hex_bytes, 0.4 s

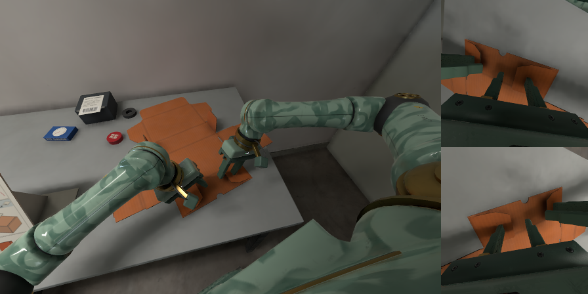R 23 464 277, -35 91 -21, -78 -41 -47, 45. L -70 465 220, 35 92 20, -78 40 -48, 45. Base. Camera 501, 0 77 63, 100 0 0

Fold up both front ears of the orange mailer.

7FD7E76858F080480197E7F781D68C7157F9805976800800800
